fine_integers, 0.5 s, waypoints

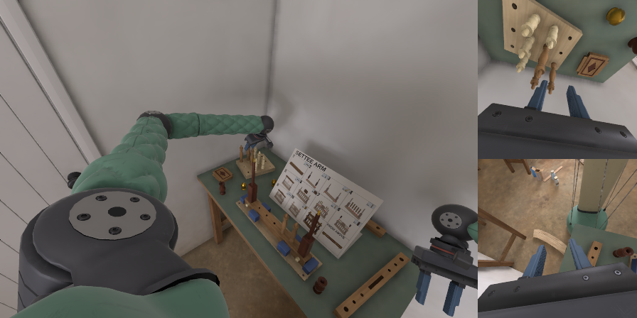R 590 -131 248, -62 -26 -74, -39 92 0, 46. L 786 719 193, 0 48 -88, -100 8 4, 38. Base. Camera 123 69 833, 52 59 -62, 74 -67 -1
58995,-13119,24840,4816,-23667,1860,4557,78590,71935,19282,-18626,20395,5182,3833,0,0,0

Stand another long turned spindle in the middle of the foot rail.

58988,-13137,24827,4822,-23667,1858,4557,80091,77892,17796,-19586,18582,5561,3833,-1,1,4
